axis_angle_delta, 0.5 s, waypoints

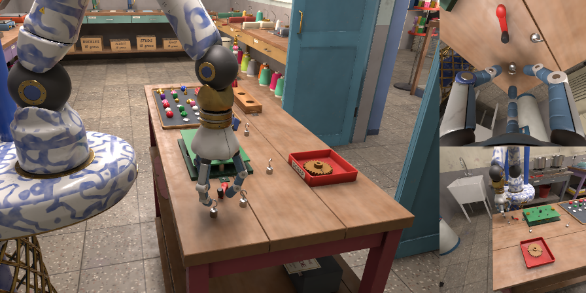R 374 -166 911, 0 0 -100, 35 -94 0, 44, tips 0 -30 147, 26 15 147, -26 15 147. Base. Camera 219 -740 1300, 25 87 -44, 96 -27 2

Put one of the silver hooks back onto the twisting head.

position: -0.2 0.0 -3.8; rotation: -0.49 -0.48 -0.73 0.6; gripper: 1.3; thumb: 0.0 1.4 -0.1; index: -1.3 -0.8 -0.1; middle: 1.3 -0.7 -0.1
base: 0.0 0.0 0.0
